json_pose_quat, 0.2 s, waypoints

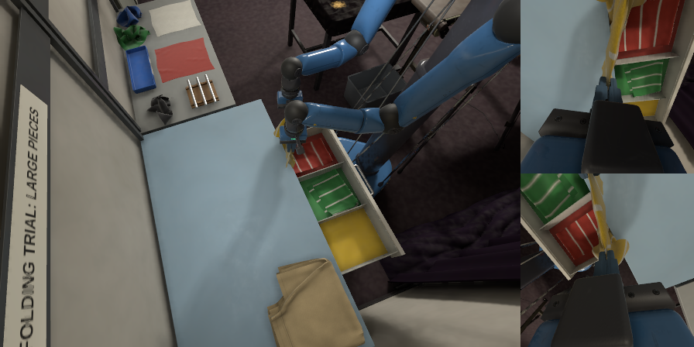R 481 -3 973, 5 24 -97, 98 -19 0, 3. L 505 130 969, 0 0 -100, -98 19 0, 6. Base. Camera 693 593 1826, -5 -41 -91, -98 20 -4
{"right": {"position": [0.481, -0.003, 0.973], "rotation": [0.078, -0.765, -0.632, -0.094], "gripper": 0.003}, "left": {"position": [0.505, 0.130, 0.969], "rotation": [0.000, 0.637, -0.771, 0.002], "gripper": 0.006}, "base": [0.000, 0.000, 0.000]}

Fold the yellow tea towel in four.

{"right": {"position": [0.483, -0.007, 0.972], "rotation": [0.080, -0.765, -0.632, -0.095], "gripper": 0.006}, "left": {"position": [0.507, 0.126, 0.968], "rotation": [0.000, 0.637, -0.771, -0.001], "gripper": 0.000}, "base": [0.001, -0.002, -0.001]}
